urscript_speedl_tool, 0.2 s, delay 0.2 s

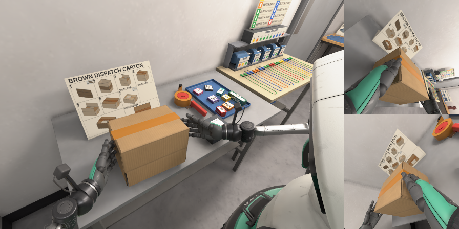R 86 486 445, -90 3 -44, -40 37 84, 31, tips 56 104 75, 27 143 97, 4 155 99, -18 144 98, -40 122 85. L -109 482 338, 83 3 56, 53 -36 -77, 31, tips 55 -104 74, 27 -144 96, 4 -156 99, -18 -146 97, -39 -123 85. Base. Camera 692, 5 66 75, 100 -7 0

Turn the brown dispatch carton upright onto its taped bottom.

speedl(in_tool([0.033, 0.004, -0.002, 0.01, -0.01, 0.19]), a=5) # right
rq_move(183) # right
set_thumb([0.000, 0.000, 0.000]) # right
set_index([0.000, 0.000, 0.000]) # right
set_middle([0.000, 0.000, 0.000]) # right
set_ring([0.001, 0.005, -0.007]) # right
set_little([0.000, 0.000, 0.000]) # right
speedl(in_tool([0.030, 0.000, 0.000, 0.00, -0.02, -0.17]), a=5) # left
rq_move(182) # left
set_thumb([0.000, 0.000, 0.000]) # left
set_index([0.000, 0.000, 0.000]) # left
set_middle([0.000, 0.008, 0.006]) # left
set_ring([0.000, 0.000, 0.000]) # left
set_little([0.000, 0.000, 0.000]) # left
set_base([0.000, 0.000, 0.00])
